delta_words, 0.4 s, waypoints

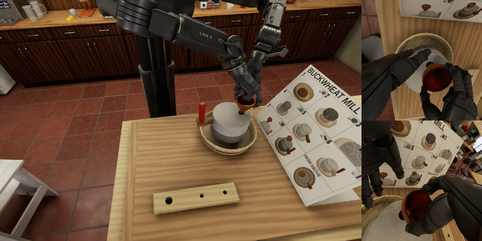R 233 431 506, 0 100 0, 80 0 -61, 60, tips 12 4 104, 20 76 105, 5 77 105, -9 36 47, -18 35 43. L 235 406 539, -58 28 -77, -16 -96 -22, 40, tips 58 -74 73, 29 -122 79, 5 -131 83, -19 -123 80, -41 -103 70. Base. Camera 633, -2 73 69, 100 2 0

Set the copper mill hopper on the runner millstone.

R left 1 down 4 away 2 tipnear 1 close 14t501519499i499491500m500489499r500500500l501499501 L right 0 close 1t500500500i500499498m500499498r500500499l500500499 B500500500
